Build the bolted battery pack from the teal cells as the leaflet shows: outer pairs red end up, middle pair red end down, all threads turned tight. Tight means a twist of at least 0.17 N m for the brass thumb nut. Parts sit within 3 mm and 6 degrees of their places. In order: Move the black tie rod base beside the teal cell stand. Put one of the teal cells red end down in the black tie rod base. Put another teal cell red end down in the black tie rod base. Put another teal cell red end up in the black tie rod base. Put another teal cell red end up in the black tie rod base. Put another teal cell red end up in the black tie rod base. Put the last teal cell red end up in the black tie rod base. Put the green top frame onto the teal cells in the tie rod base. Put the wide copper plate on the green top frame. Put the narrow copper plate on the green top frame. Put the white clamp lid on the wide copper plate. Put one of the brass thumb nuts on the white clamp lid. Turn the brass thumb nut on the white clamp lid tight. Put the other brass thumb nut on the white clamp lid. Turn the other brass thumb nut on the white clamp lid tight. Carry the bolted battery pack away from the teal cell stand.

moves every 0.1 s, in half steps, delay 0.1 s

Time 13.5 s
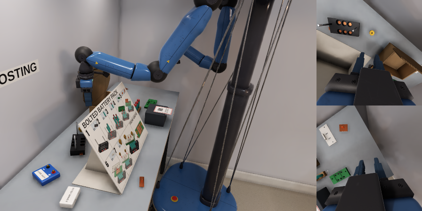C526 R514619645464591521551500586030e602586592 L427623490505600507476495597030e503574494

L465538439497480490500
L476526456496486493500
L485516474496490496500
L493506490
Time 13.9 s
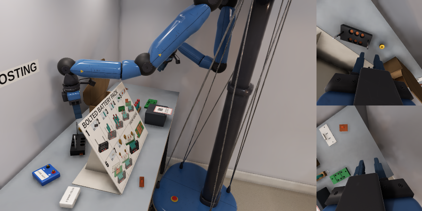C526 R514619645464591521551500586030e602586592 L420631476512599506460499592030e491565488

hold
hold
hold
hold
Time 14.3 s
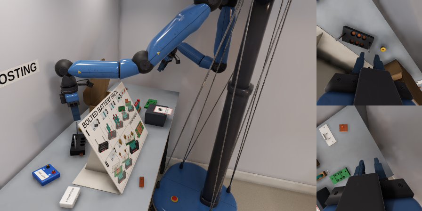C526 R514619645464591521551500586030e602586592 L419632475513599505458500591030e489564487

L500508500
L502516499500502500500
L503524501
L503530501500502500500
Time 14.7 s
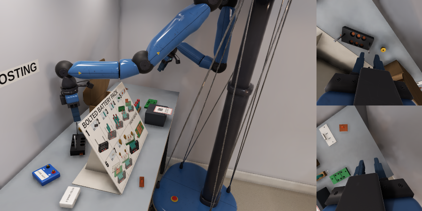C526 R514619645464591521551500586030e602586592 L419634475513599505459500591030e489564487

L502532499
L502530499501502502500
L502522499
L500514500500500500500
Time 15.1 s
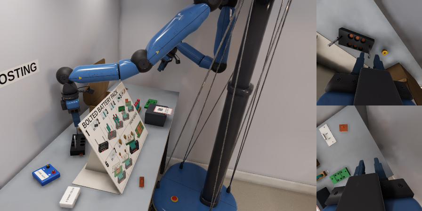C526 R514619645464591521551500586030e602586592 L420641475513599505460500592030e488563487

hold
hold
hold
hold
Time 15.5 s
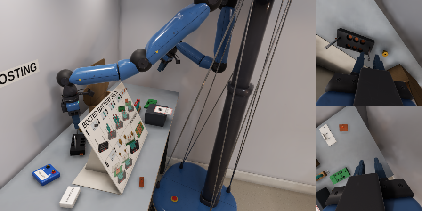C526 R514619645464591521551500586030e602586592 L420643475513599505460500592030e487562487

L502500499
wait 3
L500500500500500500470
hold
hold
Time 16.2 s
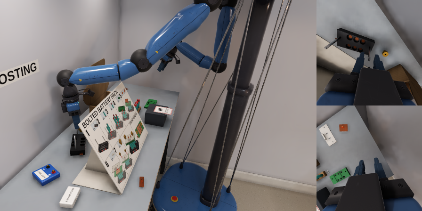C526 R514619645464591521551500586030e602586592 L420643475513599505460500592030e488562487

L500498500
hold
hold
L500496500
L500492500
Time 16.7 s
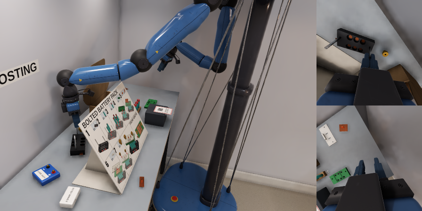C526 R514619645464591521551500586030e602586592 L420643475513599505460500592006e488562487

L500484500
L500474500
L503468501
L503466501
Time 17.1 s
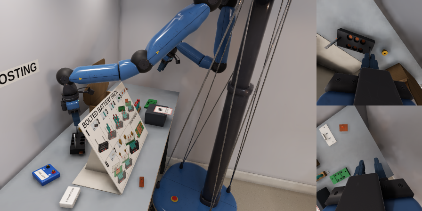C526 R514619645464591522551500586030e602586592 L419640475513599506460500592006e489563487

L500472500
L500480500
L500488500
hold
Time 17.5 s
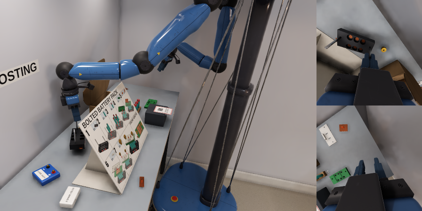C526 R514619645464591522551500586030e602586592 L420634475513599506460500592006e490564487

hold
hold
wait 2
L509488509499502503500
L517476521500502504500
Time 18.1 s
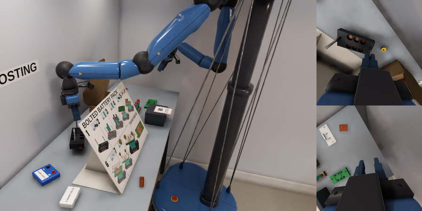C526 R514619645464591522551500586030e602586592 L420634475513599506460500592006e490564487

L528462542504506507500
L538450564505510511500
L548444583504514513500
L553442601505518515500
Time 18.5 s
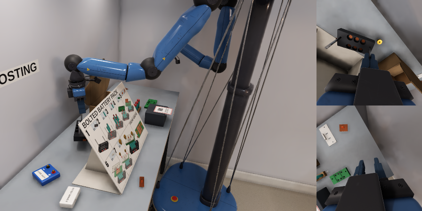C526 R514619645464591522551500586030e602586592 L425627484507599508465495593006e500572492

L553448610508520516500
L553458615508524516500
L550466618506526517500
L547470622506526517500
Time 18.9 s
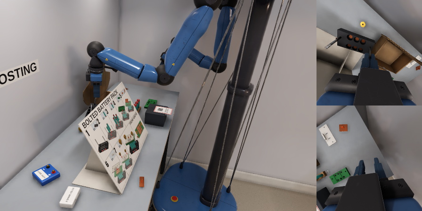C526 R514619645464591522551500586030e602586592 L436616507496599512480487597006e515580499

L544474623504526516500
L542478624504524516500
L539480628502522513500
L537480627498520510500
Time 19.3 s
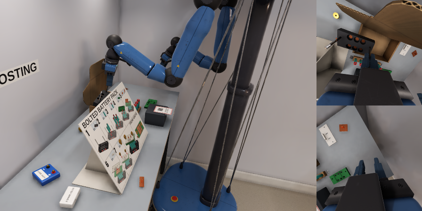C526 R514619645464591522551500586030e602586592 L446610534486597517501483598006e526583505

L531480630495518507500
L529482629493516504500
L527482630492514502500
L526484628490512498500
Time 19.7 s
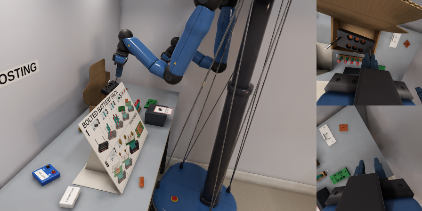C526 R514619645464591522551500586030e602586592 L453606562484597516515487598006e524582514

L528488627488512495500
L530494623487512493500
L537508615487512491500
L546522605485512487500
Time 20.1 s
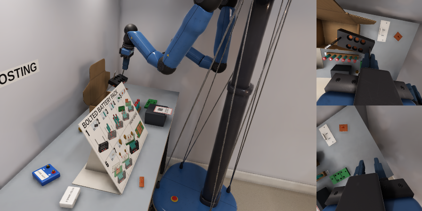C526 R514619645464591522551500586030e602586592 L459605590489599508524495597006e517575531

L554546581486514485500
L560568553488514481500
L557586516490512480500
L549594491494510483500
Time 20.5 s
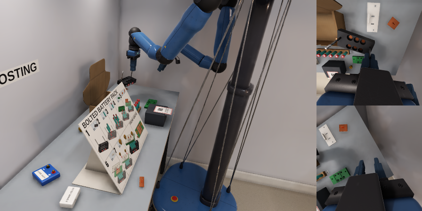C526 R514619645464591521551500586030e602586592 L470615609501600498533501594006e515567545

L538592477496506487500
L523578475497502490500
L512556483
L506538490497500499500
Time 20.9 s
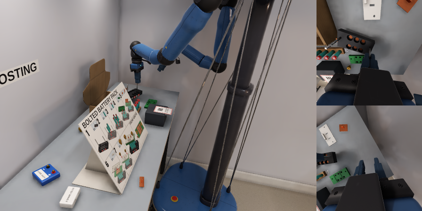C526 R514619645464591521551500586030e602586592 L478633606511599495538500592006e517569543

L501520497
L500510500
hold
hold
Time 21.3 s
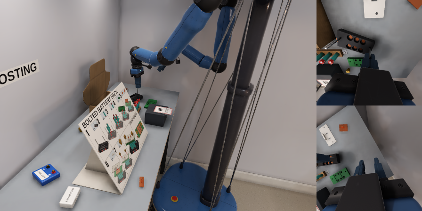C526 R514619645464591521551500586030e602586592 L479641605513599494538500592006e517568544

hold
hold
hold
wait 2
L500500500
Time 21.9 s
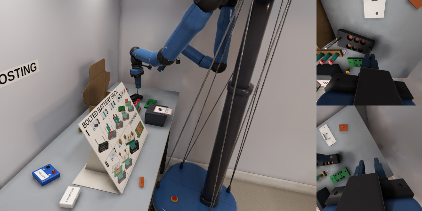C526 R514619645464591521551500586030e602586592 L479641605513599494538500592006e517568544

L500502500
L499504498
L501506497
L500508500
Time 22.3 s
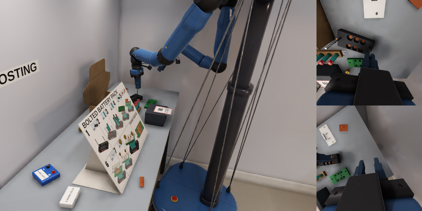C526 R514619645464591521551500586030e602586592 L479642605513599494538500592006e517568544

L500506500
L500498500
hold
hold
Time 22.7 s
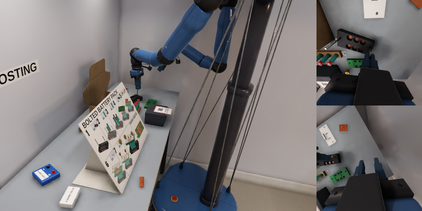C526 R514619645464591522551500586030e602586592 L479643605513599494538500592006e517568544

hold
hold
hold
L499498498500500500524
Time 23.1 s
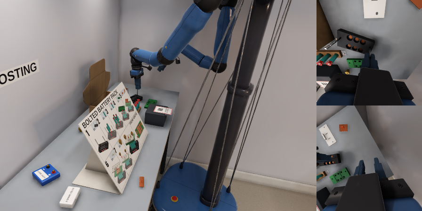C526 R514619645464591521551500586030e602586592 L479643605513599494538501592006e517568544

L499500498
L501500497500502500500
hold
hold
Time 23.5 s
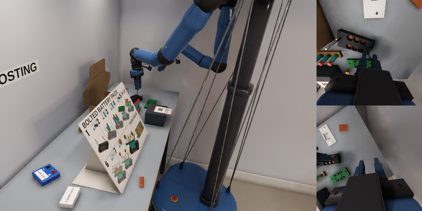C526 R514619645464591521551500586030e602586592 L479643605513599494539500592025e517568544

hold
hold
L500494500
L500486500
L500474496502498499500
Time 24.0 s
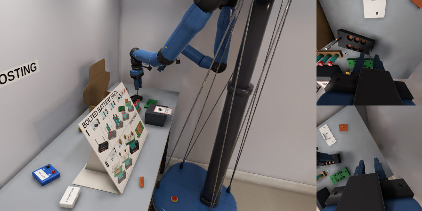C526 R514619645464591521551500586030e602586592 L479642604513599494539500592030e517568544

L501462488502494499500
L500456469505484497500
L502456445511474495500
L502464423516462496500
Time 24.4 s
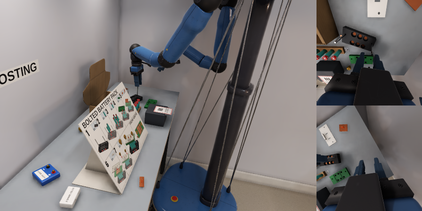C526 R514619645464591521551500586030e602586592 L479635601514599497533498594030e519572539

L498474403521452501500
L495486391522448509500
L494494389521446516500
L492500390515446521500
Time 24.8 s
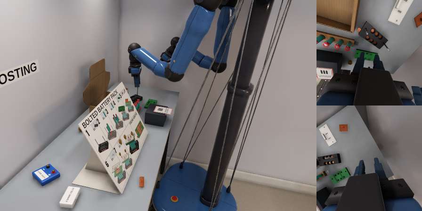C526 R514619645464591521551500586030e602586592 L479629582510598516501483599030e530583517

L489504389505446529500
L489508389494446532500
L490512386483448529500
L490516386475450521500
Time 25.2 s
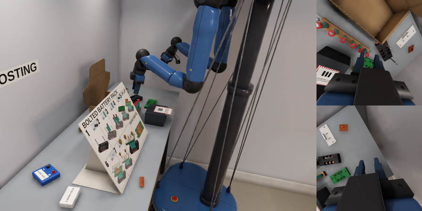C526 R514619645464591521551500586030e602586592 L477629557482596520466475591030e550586498

L493520387468450516500
L497524394466452508500
L499524409467458501500
L501520430473468496500
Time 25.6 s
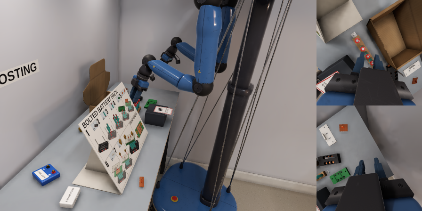C526 R514619645464591521551500586030e602586592 L476633533469594490437487577030e558585492

L502514454482478496500
L501506475489488496500
hold
L501500497
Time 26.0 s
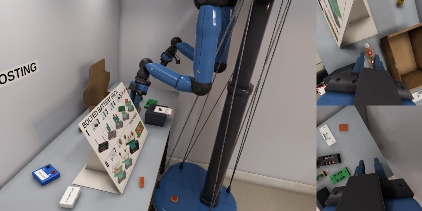C526 R514619645464591521551500586030e602586592 L477636522475593472424500565030e557586493

hold
hold
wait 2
L498508501500500500497
L496520500
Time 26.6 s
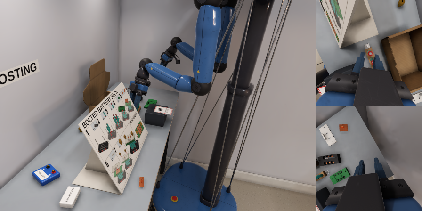C526 R514619645464591521551500586030e602586592 L477637522475593471424500565030e557586493

L493532499
L490538498
L489536496
L491530496
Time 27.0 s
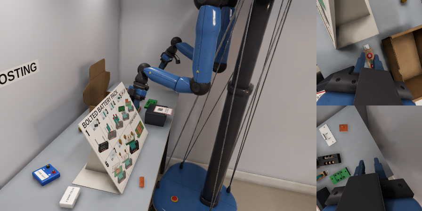C526 R514619645464591521551500586030e602586592 L475644522476593471424501565027e556586494

L495520494
L497512495
L499506498
hold
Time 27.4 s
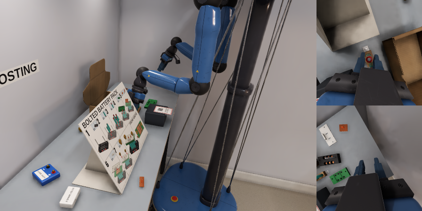C526 R514619645464591521551500586030e602586592 L474648521476593471424500565027e555586495

hold
hold
hold
L500500500500500500486
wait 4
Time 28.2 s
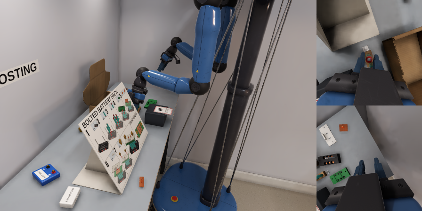C526 R514619645464591521551500586030e602586592 L474648521475593471424500565021e555586495

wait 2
L500500500500500500495
R498498496499500503500 L500494500
R495498489497500508500 L502484499
R490496480494500519500 L502470499
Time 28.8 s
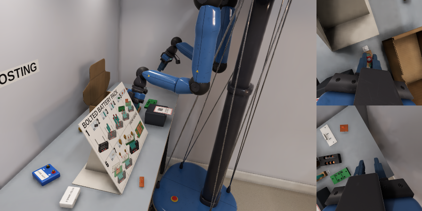C526 R514618644462590521551502586030e602586592 L474647521475593471424500565017e555586495

R484494468489500528500 L500452500
R479494457482498536500 L503432505504500500500
R475492450473496540500 L505416511511498499500
R476492447467494541500 L512416523519498497500
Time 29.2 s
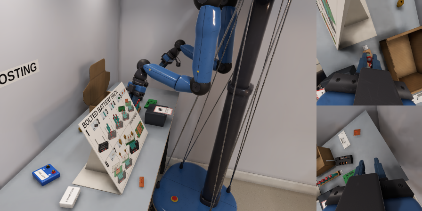C526 R510617636443581511548522585030e608585588 L474635522475593474424498565017e556586494

R478490446462492537500 L515426539529500495500
R479490445457490530500 L522440554539498494500
R481490449454488525500 L529456566549498491500
R482492451453486521500 L532468573555498490500
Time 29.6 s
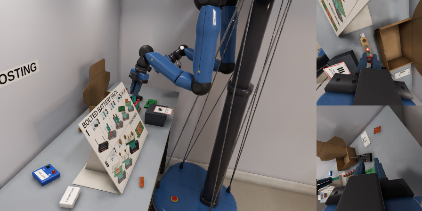C526 R505615624424564485533557575030e611584583 L478620531479598497423485562017e556586494

R485490452452484515500 L534476577560498490500
R488488453451482509500 L535480579561498492500
R488490454451480504500 L534482577561496492500
R489490456451478500500 L532482578560496490500
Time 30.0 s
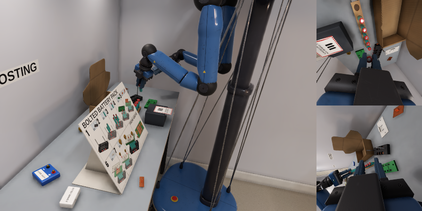C526 R502613614423545455519584552030e607585585 L485615548484591539421465550017e562585492

R493490459451478495500 L531484576562498489500
R494490461452476493500 L533486575563498491500
R494492461454474487500 L535490574561498492500
R496492464459474485500 L531494567556498492500
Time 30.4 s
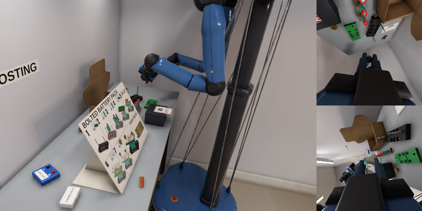C526 R500611605435526429516596520030e599586592 L492611565489565575417452529017e571583489

R496492469464478487500 L527498558552496492500
R497494477472482489500 L520500544541496493500
R499496485483488493500 L513502527527498496500
R500498491491494496500 L507502514514500497500
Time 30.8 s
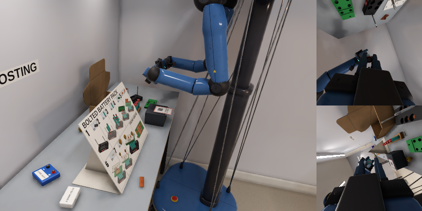C526 R500610599449513415524597500030e591586599 L497610576490536593415449510017e574581486

hold
L503502501
R500498500500500500500
hold
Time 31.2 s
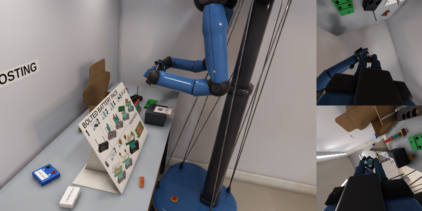C526 R500610598450511414526597498030e590586600 L498610578490533594414449509017e574581486

hold
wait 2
R501500493
R501500484
R498500474
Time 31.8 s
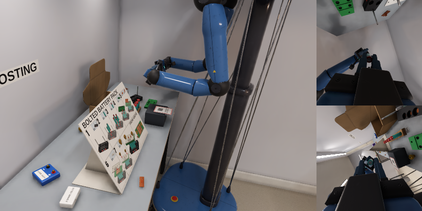C526 R500610597450511414526597498030e590586600 L498611578490533594414449509017e574581485

R497500468
R498500465502502499500
R497500468
R497498477
